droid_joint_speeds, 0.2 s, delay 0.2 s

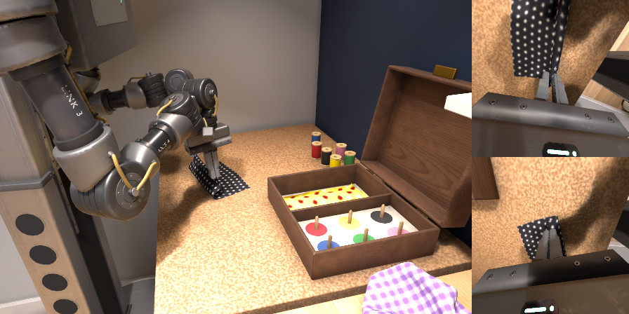R joints 8 0 -60 108 0 -113 127, 303 17 67, 10 -7 -99, -92 -39 -7, 2. L joints -29 -7 -9 134 -2 -101 -65, 242 156 68, 9 -18 -98, -94 -34 -2, 8. Torso joints 835. Camera 346 -706 461, 2 90 -44, 100 -5 -6

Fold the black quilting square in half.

[0.00, 0.00, 0.01, 0.00, 0.00, 0.00, -0.01, 0.96, 0.01, 0.02, -0.02, 0.00, 0.01, -0.01, 0.02, 0.92, 0.000]
